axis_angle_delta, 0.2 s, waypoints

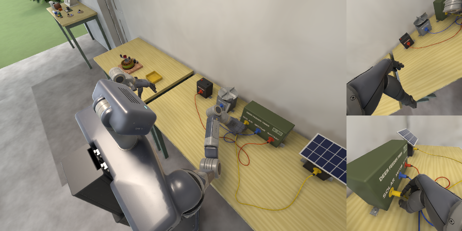R 639 -71 45, 61 0 -79, 0 -100 0, 9, tips 13 31 124, 15 66 126, 7 43 71, -10 40 62, -22 39 57. L 287 394 229, 0 0 -100, -100 0 0, 96, tips 15 12 123, 21 -106 124, 4 -106 125, -13 -107 122, -28 -104 102. Base. Camera 19 -343 925, 32 55 -77, 78 -61 -12

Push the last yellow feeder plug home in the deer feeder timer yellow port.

right position: 0.0 0.0 0.0; rotation: 0.18 -0.48 -0.86 0.2; gripper: 0.6; thumb: 0.2 0.3 0.1; index: 0.1 -0.5 0.0; middle: 0.0 0.0 0.3; ring: 0.0 0.0 0.4; little: 0.0 0.0 0.1
left position: 0.0 0.0 0.0; rotation: 0.99 0.03 -0.09 0.1
base: 0.0 0.0 0.0
